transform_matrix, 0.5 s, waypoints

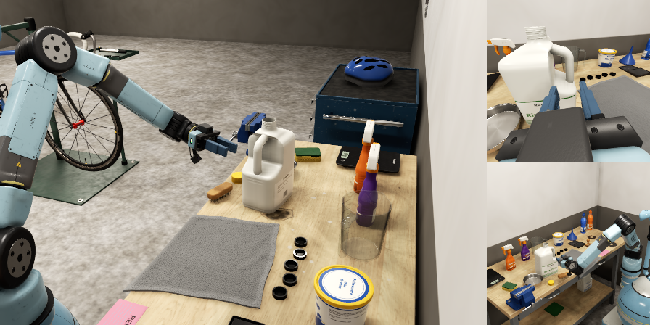R 482 574 172, 96 -26 -11, -25 -96 16, 39. Camera 936 -479 695, -32 84 -44, 94 35 -2
matrix: 0.150 -0.246 0.958 0.482 0.121 -0.957 -0.264 0.574 0.981 0.155 -0.114 0.172; gripper: 0.039

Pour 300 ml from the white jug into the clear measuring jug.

matrix: -0.001 -0.198 0.980 0.510 -0.002 -0.980 -0.198 0.560 1.000 -0.002 0.001 0.170; gripper: 0.036
